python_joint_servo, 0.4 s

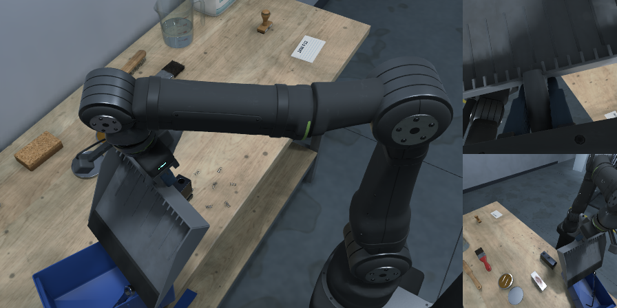R joints -33 13 72 -10 107 -41, 392 194 1230, -8 -26 -96, 95 -31 0, 22. Camera 36 547 1883, 33 -54 -77, -85 -53 0
arm.servo_j([-0.571, 0.222, 1.253, -0.180, 1.876, -0.719])
arm.gripper.move(0.022)

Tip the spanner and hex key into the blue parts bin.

arm.servo_j([-0.571, 0.223, 1.249, -0.180, 1.878, -0.720])
arm.gripper.move(0.000)
